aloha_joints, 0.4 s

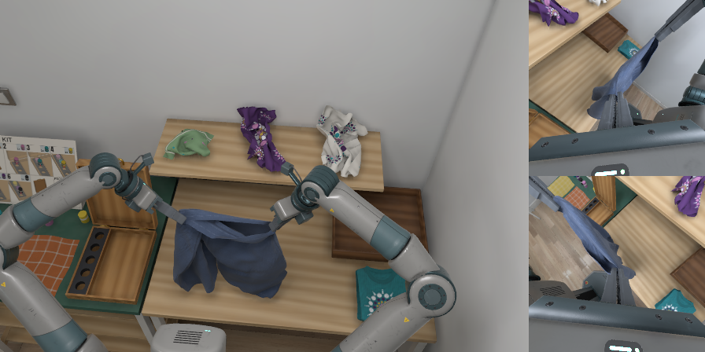R joints 145 44 -102 101 -41 84 -157, 478 -151 541, 14 40 -90, 63 -74 -23, 3. L joints 145 45 -105 102 146 -74 16, 479 116 542, 9 -56 -82, -69 -63 36, 5. Torso joints 641. Base. Camera -268 -207 1637, 64 7 -76, 10 -100 -1
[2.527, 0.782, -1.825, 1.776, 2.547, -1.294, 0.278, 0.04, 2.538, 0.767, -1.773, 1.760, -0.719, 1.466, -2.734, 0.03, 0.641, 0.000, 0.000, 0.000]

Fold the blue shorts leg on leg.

[2.560, 0.772, -1.873, 1.769, 2.570, -1.284, 1.041, 0.00, 2.539, 0.764, -1.775, 1.755, -0.721, 1.472, -2.732, 0.00, 0.641, 0.000, 0.000, 0.000]
